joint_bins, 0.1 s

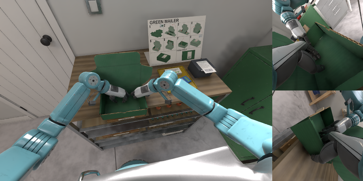R joints 31 31 -40 106 49 -64 -52, 474 -113 25, 42 -8 -90, 6 100 -6, 27, tips 15 27 124, 21 68 125, 4 70 125. L joints 42 11 -42 83 58 -77 -55, 467 10 17, 11 -1 -99, 6 100 0, 27, tips 15 -24 124, 21 -64 124, 4 -68 125. Torso joints 357. Base. Camera 122 -14 545, 60 -12 -79, -20 -98 0

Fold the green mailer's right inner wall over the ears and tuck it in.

128 128 128 128 128 128 128 28 128 130 128 128 127 128 128 127 128 128 128 128 128 128 128 128 69 128 128 128 128 128 128 128 128 128 128 128 128 128
